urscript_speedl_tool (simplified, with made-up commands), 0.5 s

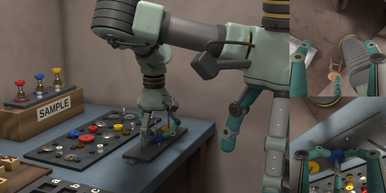R 18 451 1144, 0 100 0, -100 0 -5, 36, tips 0 -27 133, 21 12 132, -23 13 133. L 147 210 447, 0 100 0, -59 0 81, 142, tips 0 82 147, 71 -41 147, -71 -41 147. Base. Camera 468, -1 28 96, 100 2 0

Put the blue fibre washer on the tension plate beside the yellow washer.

right: speedl(in_tool([0.000, 0.000, 0.000, 0.00, 0.00, 0.00]), a=5)
right: rq_move(184)
right: set_thumb([0.000, -0.018, 0.006])
right: set_index([0.016, 0.010, 0.007])
right: set_middle([-0.020, 0.016, 0.010])
left: speedl(in_tool([0.000, 0.000, 0.000, 0.00, 0.00, 0.00]), a=5)
left: rq_move(0)
left: set_thumb([0.000, 0.000, 0.000])
left: set_index([0.000, 0.000, 0.000])
left: set_middle([0.000, 0.000, 0.000])
set_base([0.000, 0.000, 0.000])
